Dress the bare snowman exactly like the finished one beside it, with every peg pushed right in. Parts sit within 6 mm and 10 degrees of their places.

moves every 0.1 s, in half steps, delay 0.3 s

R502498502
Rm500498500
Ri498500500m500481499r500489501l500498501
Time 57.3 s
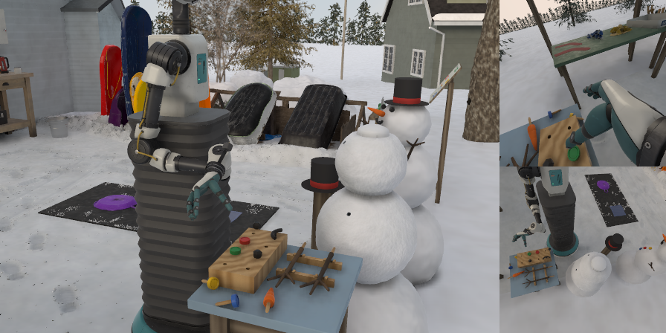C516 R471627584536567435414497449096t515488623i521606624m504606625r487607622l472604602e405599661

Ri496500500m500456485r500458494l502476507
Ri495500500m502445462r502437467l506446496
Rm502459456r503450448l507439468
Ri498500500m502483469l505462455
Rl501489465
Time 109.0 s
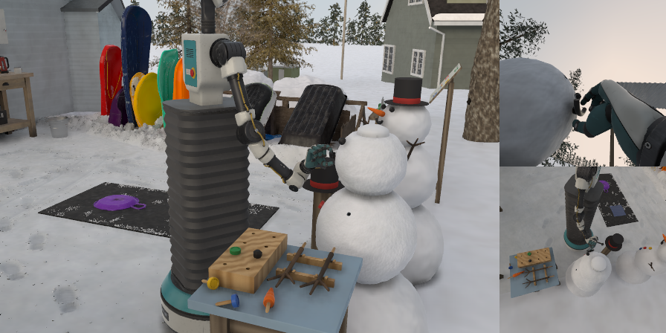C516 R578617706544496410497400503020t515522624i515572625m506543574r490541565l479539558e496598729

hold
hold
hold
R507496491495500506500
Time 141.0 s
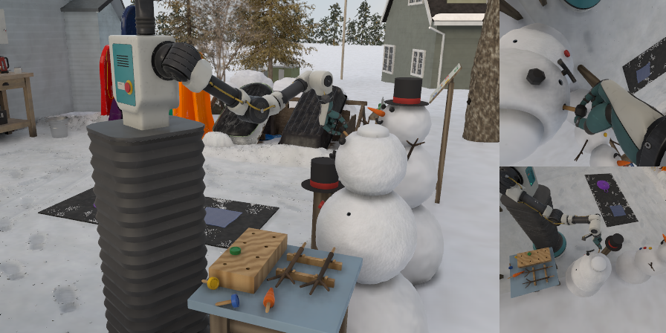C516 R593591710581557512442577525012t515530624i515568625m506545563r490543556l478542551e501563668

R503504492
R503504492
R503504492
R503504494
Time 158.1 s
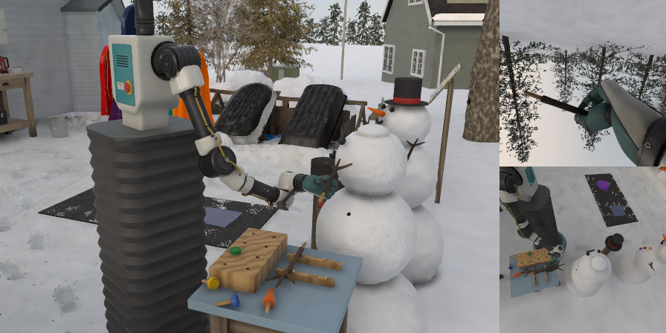C516 R563609601519434427583550476002t516534624i516558626m507545563r490543555l478542551e473596611

R502502520529502483500
R502504528538502479500
R502506528538502479500
R502504528538502479500
R502506526538504479500
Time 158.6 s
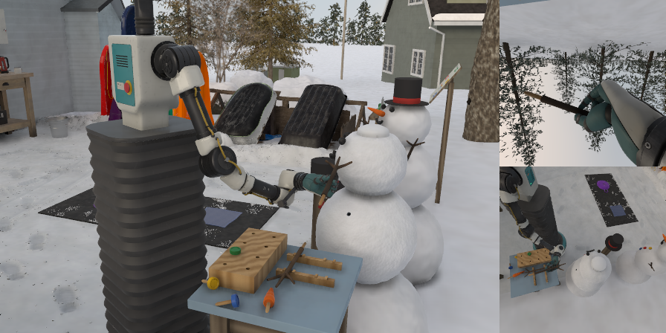C516 R564610603514442420586547481002t516534624i516558626m507545563r490543555l478542551e474596614

R504506526538504477500
R504508524538504477500
R504508524536502477500
R502508526536502479500
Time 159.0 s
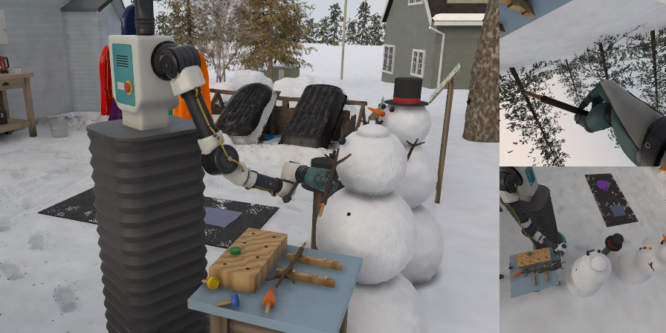C516 R564612607505463407592538490002t516534624i516558626m507545563r490543555l478542551e476596620

R502508526536504479500
R504508526538504479500
R504510524538504479500
R504510524538504477500
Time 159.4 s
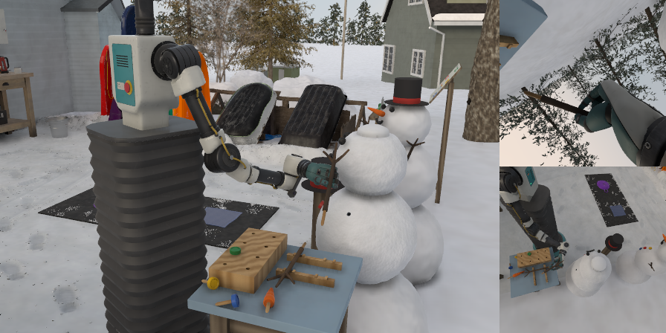C516 R565615612500487401597525496002t516534624i516558626m507545563r490543555l478542551e477596623

R504510524538504477500
R504510524538504477500
R504510522536504479500
R504510522536504479500
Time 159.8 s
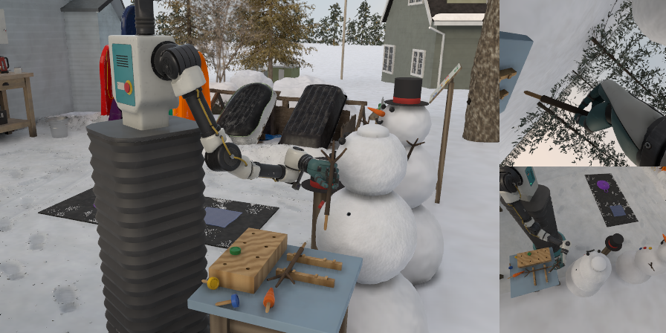C516 R566619616497513401599511498002t516534624i516558626m507545563r490543555l478542551e477596626

R504510522536504477500t501516495i503483493
R504510522538504477500
R504510520538504479500
R504510520538506479500
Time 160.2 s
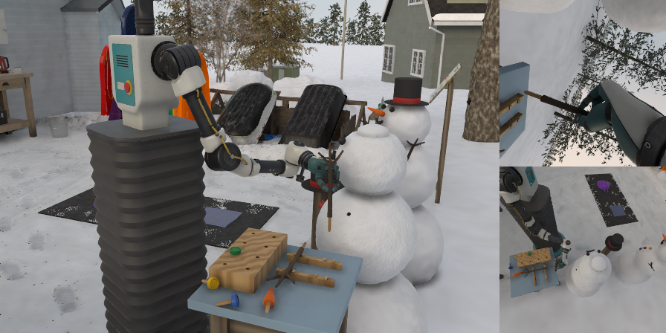C516 R567623621498540409600495496002t516534624i516558625m507545563r490543555l478542551e476596626

R504512520536506477500
R504512520536506477500
R506510518536504477500
R506510518538504479500
